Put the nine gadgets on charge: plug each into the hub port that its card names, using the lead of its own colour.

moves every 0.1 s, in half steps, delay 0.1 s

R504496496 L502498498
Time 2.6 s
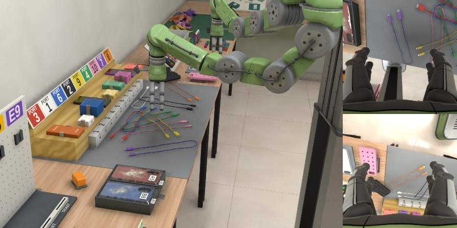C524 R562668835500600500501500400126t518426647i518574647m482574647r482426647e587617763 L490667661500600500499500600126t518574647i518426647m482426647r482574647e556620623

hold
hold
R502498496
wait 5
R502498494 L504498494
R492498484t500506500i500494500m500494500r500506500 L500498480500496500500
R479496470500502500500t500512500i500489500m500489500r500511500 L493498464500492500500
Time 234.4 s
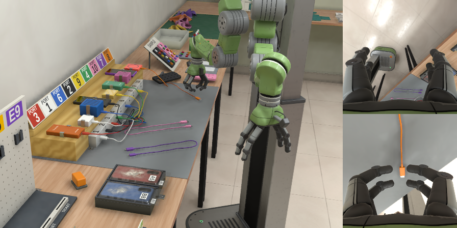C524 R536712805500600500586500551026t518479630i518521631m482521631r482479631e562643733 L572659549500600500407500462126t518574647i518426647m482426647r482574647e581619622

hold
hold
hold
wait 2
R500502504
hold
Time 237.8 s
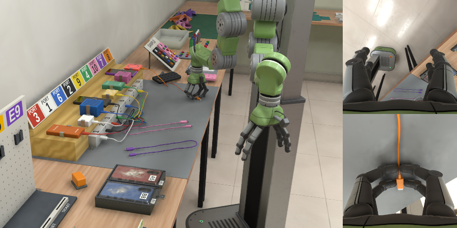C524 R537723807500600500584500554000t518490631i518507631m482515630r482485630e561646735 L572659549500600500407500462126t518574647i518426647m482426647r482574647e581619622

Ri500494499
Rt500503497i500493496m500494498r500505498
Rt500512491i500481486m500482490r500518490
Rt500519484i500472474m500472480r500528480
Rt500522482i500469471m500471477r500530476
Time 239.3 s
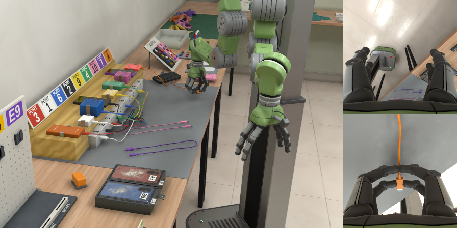C524 R537715807500600500584500554000t518492631i518506631m482513630r482486630e561644734 L572659549500600500407500462126t518574647i518426647m482426647r482574647e581619622

R500500502
hold
hold
R500500500
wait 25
R498486500500508500500
R494472498500518500500
R484462492500530500500
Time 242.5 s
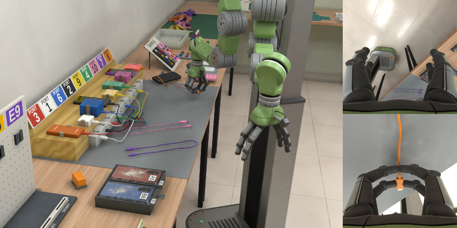C524 R537714807500600500585500552000t518492631i518505631m482513630r482486630e561644734 L572659549500600500407500462126t518574647i518426647m482426647r482574647e581619622

R472462487500542500500
R460464481500554500500
R451470477500562500500
R447476475498568500500
R447482477498570502500
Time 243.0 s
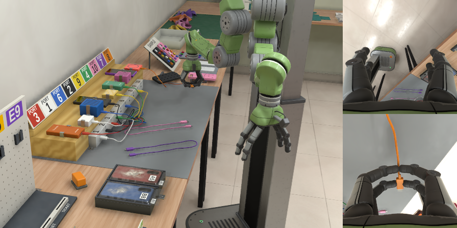C524 R529705803501600501599499514000t518492631i518505631m482513630r482486630e564643734 L572659549500600500407500462126t518574647i518426647m482426647r482574647e581619622

R449486479500570502500
R451490477500570500500
R451494479500570500500
R452496481500570500500
R452498481500570500500
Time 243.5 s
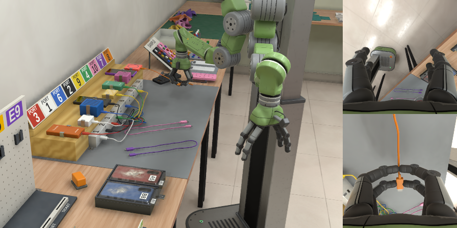C524 R515701797501600501589500454000t518492631i518506631m482513630r482486630e564645738 L572659549500600500407500462126t518574647i518426647m482426647r482574647e581619622

R452500483500570500500
R450504485500570500500
R448510485500570500500
R446514485500568502500
R442518487500570502500
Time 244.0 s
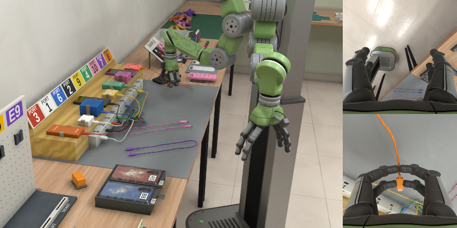C524 R502702792503600501544500410000t518492631i518506631m482513630r482486630e560648744 L572659549500600500407500462126t518574647i518426647m482426647r482574647e581619622

R438524489500570500500
R432528492500568500500
R426536494500554500500
R422542498500538502500
R428542504500520502500
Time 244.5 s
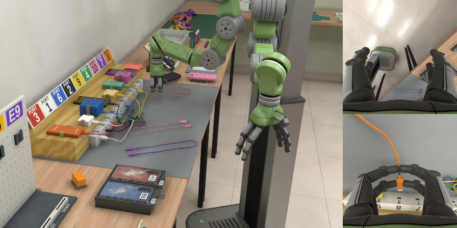C524 R485709789503600500488500401000t518492631i518506631m482513630r482486630e549650751 L572659549500600500407500462126t518574647i518426647m482426647r482574647e581619622

R442536505
R460526505
R474518505
hold
R498500502
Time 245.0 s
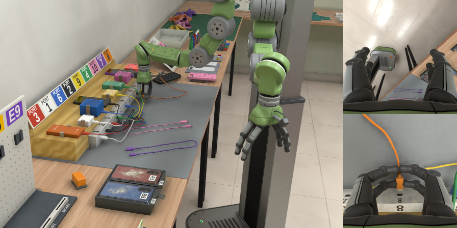C524 R470718790503600500479500402000t518492631i518506631m482513630r482486630e538650756 L571659549500600500407500462126t518574647i518426647m482426647r482574647e581619622

R502498502
hold
hold
hold
hold
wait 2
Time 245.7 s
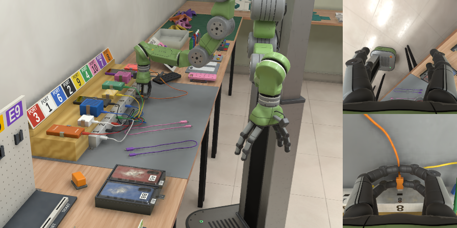C524 R470718790503600500479500402000t518492631i518506631m482513630r482486630e537650756 L571659549500600500407500462126t518574647i518426647m482426647r482574647e581619622

hold
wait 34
R496500502
R490500504
R488500506
R490498504
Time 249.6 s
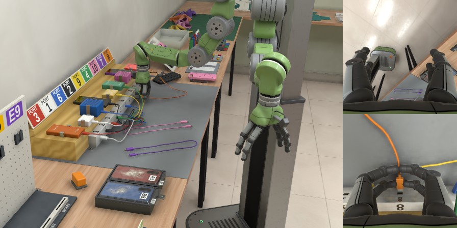C524 R469718790503600500479500402000t518492631i518506631m482513630r482486630e536649757 L572659549500600500407500462126t518574647i518426647m482426647r482574647e581619622

R492498504
R492500502
R490500502
R488498504
R484498504
